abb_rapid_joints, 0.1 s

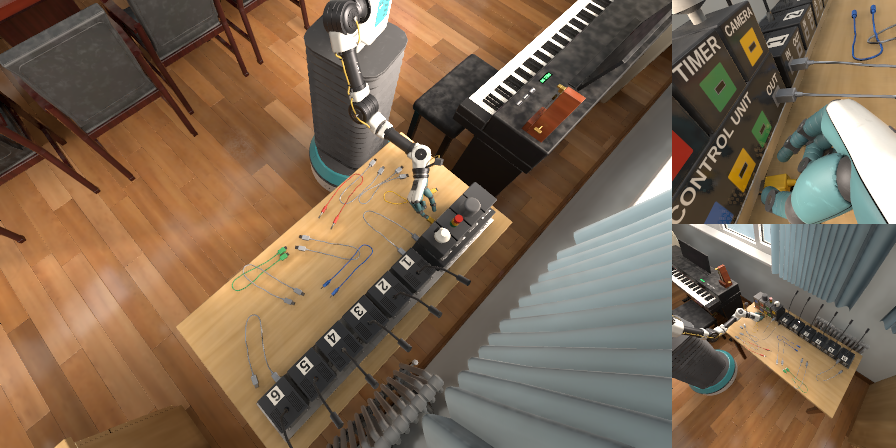R joints 25 8 64 -51 -53 141, 621 -422 46, 81 -16 -56, -19 -98 0, 15, tips 15 26 125, 15 68 126, 6 43 74, -10 40 66, -21 39 60. Torso joints 325. Base. Camera 603 -1019 1199, -20 28 -94, 81 58 0
MoveAbsJ [24.7,8.3,64.2,-51.4,-52.8,141.1], vmax, fine, tool0;
g_MoveTo 14.7;
Set_thumb [15.4,26.1,124.6];
Set_index [15.3,68.4,125.5];
Set_middle [6.2,43.3,74.0];
Set_ring [-9.9,40.0,66.0];
Set_little [-21.1,38.9,59.6];
Set_torso [325.1];
Set_base [0.0,0.0,0.0];

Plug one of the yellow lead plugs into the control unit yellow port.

MoveAbsJ [23.7,8.6,65.4,-50.9,-52.1,140.8], vmax, fine, tool0;
g_MoveTo 14.5;
Set_thumb [15.3,25.4,124.9];
Set_index [14.9,68.4,125.5];
Set_middle [6.1,43.4,73.9];
Set_ring [-9.9,39.9,65.4];
Set_little [-20.8,38.8,59.7];
Set_base [0.0,-0.2,0.0];
